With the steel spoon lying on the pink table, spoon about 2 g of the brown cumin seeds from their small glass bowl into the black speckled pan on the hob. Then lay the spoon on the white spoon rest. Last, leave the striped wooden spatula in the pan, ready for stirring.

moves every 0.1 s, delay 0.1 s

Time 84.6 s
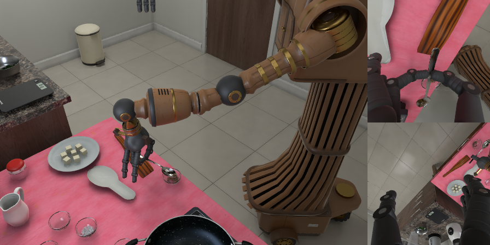C539 R468597546500600500496500400126t500425645i523574647m500574647r477574647e543567575 L464708455519598504553486584002t500513629i523410638m500493630r477409638e537644469

L511473462501500497500
L511472459501501499500
L511473459501501499500
L511476460501502499500
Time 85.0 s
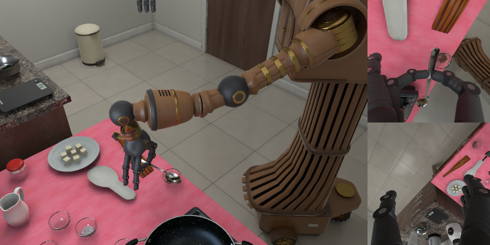C539 R468597546500600500496500400126t500425645i523574647m500574647r477574647e543567575 L468697438523597506553483583002t500513629i523410638m500493630r477409638e537639460

L511480460502504500500
L511485460502506502500
L512490460501508504500
L512493460501510505500
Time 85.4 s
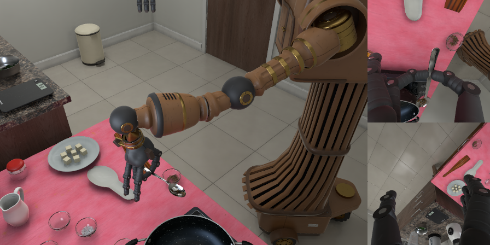C539 R468597546500600500496500400126t500425645i523574647m500574647r477574647e543567575 L473689420521597507559482579002t500513629i523410638m500493630r477409638e539634450

L512494461502509506500
L508492466503504508500
L504491471504499511500
L501489476505495513500
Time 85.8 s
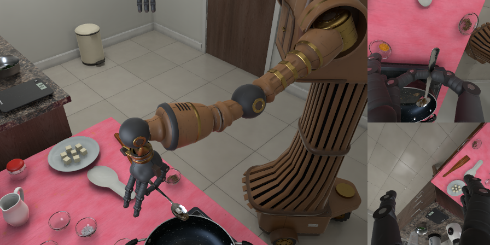C539 R468597546500600500496500400126t500425645i523574647m500574647r477574647e543567575 L477686404511599509568486572002t500513629i523410638m500493630r477409638e545634440

L500488478506492515500t500496498m500505497r500501501
L501488479506491516500i500502501m500506496r500503502
L502489480506491516500i500504502r500504502
L504489481508492515500t500497498i500502501m500504498r500502501
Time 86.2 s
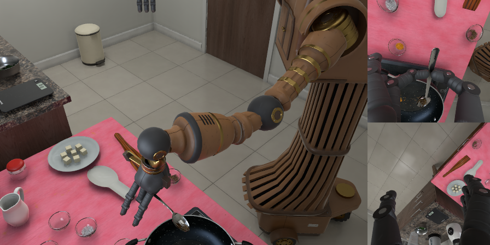C539 R468597546500600500496500400126t500425645i523574647m500574647r477574647e543567575 L476681393484597518561496579002t500513629i523412639m500493630r477411640e558637427

L505489482510493515500
L507490484511494514500i500498499r500498499
L509492485512496514500
L510493485513497515500
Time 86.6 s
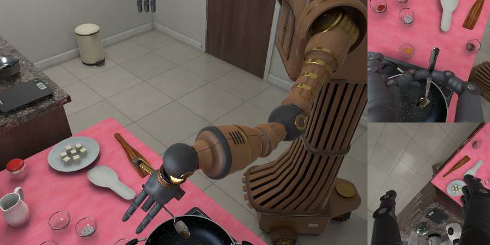C539 R468597546500600500496500400126t500425645i523574647m500574647r477574647e543567575 L478677386462587530554495584002t500513629i523411639m500493630r477411639e571637417

L511493485513497515500
L513494485513497515500i500499499r500499499
L514495485513497515500
L515495485512497515500
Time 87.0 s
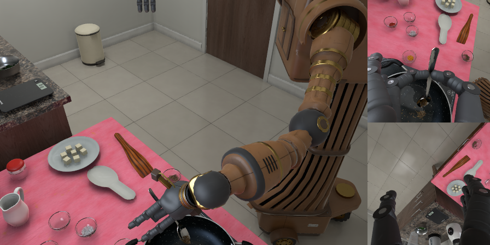C539 R468597546500600500496500400126t500425645i523574647m500574647r477574647e543567575 L483674380442569543552491585002t500513629i523410638m500493630r477410639e582635410

L516495485512497515500
L516495486511498515500
L515496487510498514500
L512498491508498511500
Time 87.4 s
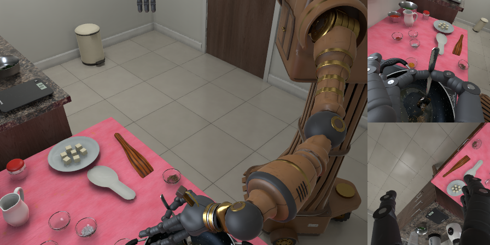C539 R468597546500600500496500400126t500425645i523574647m500574647r477574647e543567575 L490672374427547550551488585001t500513629i523410638m500494630r477410638e589635408

L508499495505499507500
L504499498502499503500
L501499500501500501500t500496498i500501501m500506497r500501501
Lt500495498i500502502r500503502
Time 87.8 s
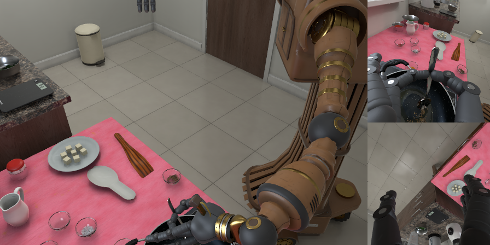C539 R468597546500600500496500400126t500425645i523574647m500574647r477574647e543568575 L492671372424540551551488585001t500513629i523410638m500494630r477410638e591635407

Lt500495497i500503502m500507496r500504503
Lt500495498i500505503m500506497r500505503
Li500506503m500507497r500505503
Lt500495497i500506503m500507496r500505502
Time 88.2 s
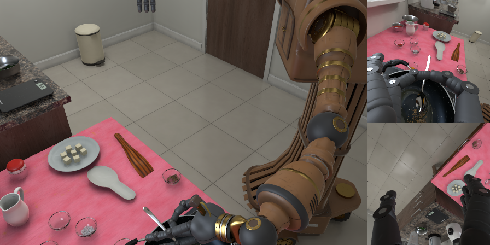C539 R468597546500600500496500400126t500425645i523574647m500574647r477574647e543568575 L492671372424539552551488585000t500510628i523414641m500497629r477414641e590635407

Lt500494497i500506503m500508496r500505502
Li500505503r500505502
Li500504502m500507496r500504502
Lt500499500i500506503m500501500r500506503
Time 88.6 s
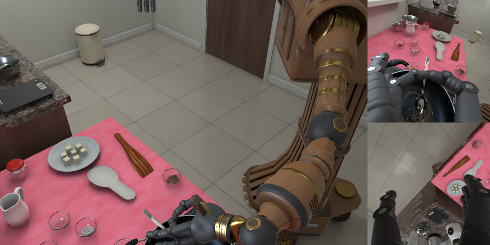C539 R468597546500600500496500400126t500425645i523574647m500574647r477574647e543568575 L492671372424539552551488585000t500509628i523420644m500497629r477420644e590635407

Lt500500499i500498499r500499500
Lt500500499i500493497m500500499r500493497
Lt500500499i500490495m500501499r500490495
Li500492495r500491495
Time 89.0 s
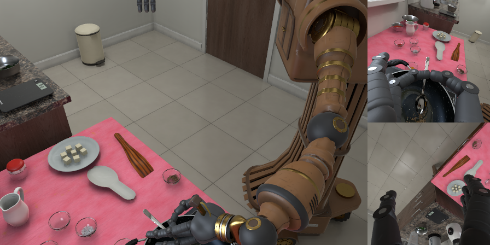C539 R468597546500600500496500400126t500425645i523574647m500574647r477574647e543568575 L492671372424540552551488585000t500511628i523416643m500496629r477416643e590635407

Li500494496
Lr500496498
Lt500499500r500497498
Li500498499
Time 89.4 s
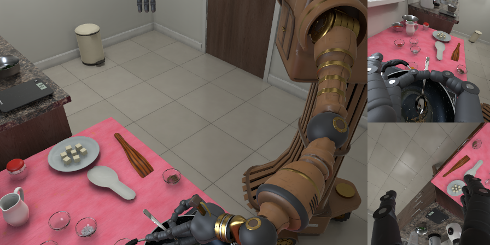C539 R468597546500600500496500400126t500425645i523574647m500574647r477574647e543568575 L492671372424540552551488585000t500511628i523411639m500496629r477410639e590635407

Lt500498500
hold
L500500500500500499500t500499499
L498501502498500497500t500503500i500496497m500496501r500496497
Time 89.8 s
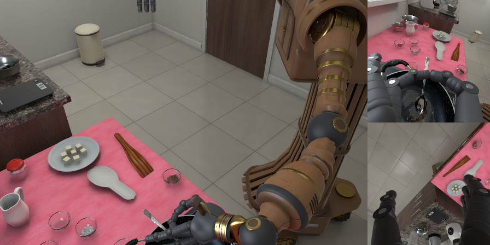C539 R468597546500600500496500400126t500425645i523574647m500574647r477574647e543568575 L492671372424540552551487585000t500510629i523409638m500495630r477409638e590635408

L495503504495500494500t500510500i500491493m500487501r500491493
L493506506492501489500t500512502i500490492m500484501r500490492
L491508507488501485500t500510501i500492494
L489510509486501484500r500496497
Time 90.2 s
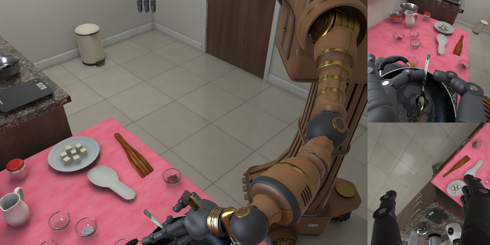C539 R468597546500600500496500400126t500425645i523574647m500574647r477574647e543567575 L490674374431554548551489585018t500519629i523401632m500483631r477401632e590635408

L488510509485502485500i500498498
L488511509484503486500r500498499
L488512509483503487500t500501500
L488514509483503488500
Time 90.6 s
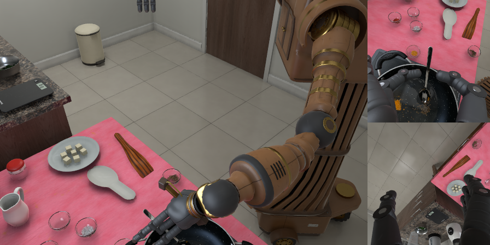C539 R468597546500600500496500400126t500425645i523574647m500574647r477574647e543567575 L484680378449579532552499585026t500523629i523398629m500479631r477397629e582637411

L489515509484503490500
L489516509486503492500
L490516508488503494500
L493511506491503496500
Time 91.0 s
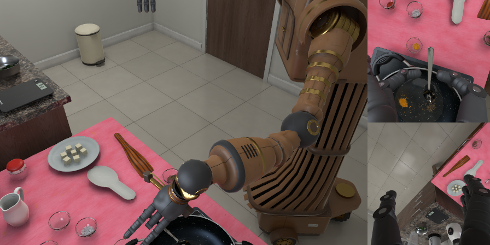C539 R468597546500600500496500400126t500425645i523574647m500574647r477574647e543567575 L480687381460590518556509582026t500523629i523398629m500479631r477397629e576641416

L496506504494502497500
hold
hold
L501500500
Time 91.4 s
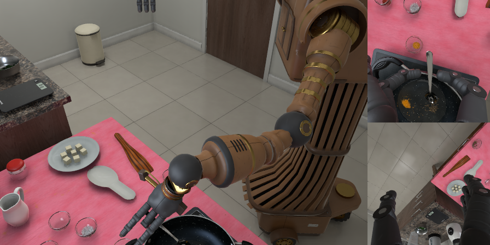C539 R468597546500600500496500400126t500425645i523574647m500574647r477574647e543567575 L478689382463592512559513580026t500523629i523398629m500479631r477397629e573643419

hold
hold
L501501500
hold
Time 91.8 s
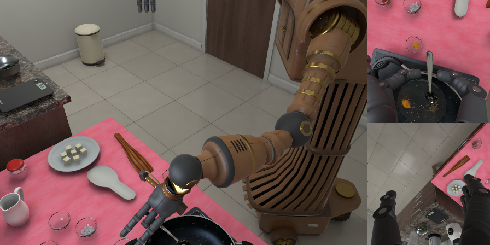C539 R468597546500600500496500400126t500425645i523574647m500574647r477574647e543567575 L478690382463592512559513580026t500523629i523398629m500479631r477397629e573643419

hold
L498502500503501499500
L497505501506502499500
L496507503505502499500
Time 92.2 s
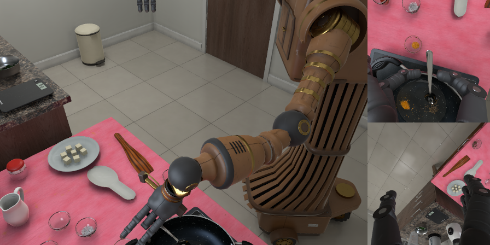C539 R468597546500600500496500400126t500425645i523574647m500574647r477574647e543567575 L478691383464592517560508580026t500523629i523398629m500479631r477397629e570642420

L497507503503501499500
L498505502
L500503501
hold
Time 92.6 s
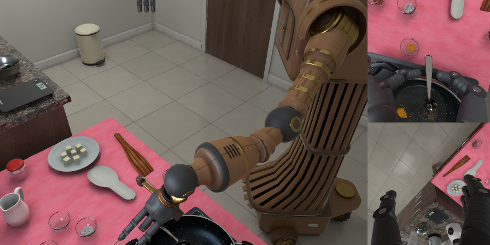C539 R468597546500600500496500400126t500425645i523574647m500574647r477574647e543568575 L477694383465592520561506579026t500523629i523398629m500479631r477397629e567641422

hold
hold
hold
L500499500
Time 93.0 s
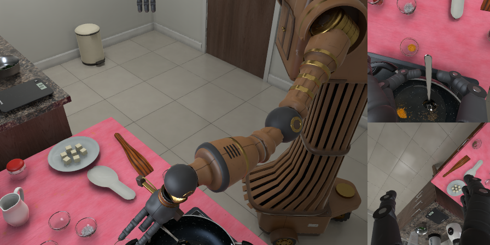C539 R468597546500600500496500400126t500425645i523574647m500574647r477574647e543568575 L477694384465592520561506579026t500523629i523398629m500479631r477397629e567641422

L500498500
hold
hold
hold
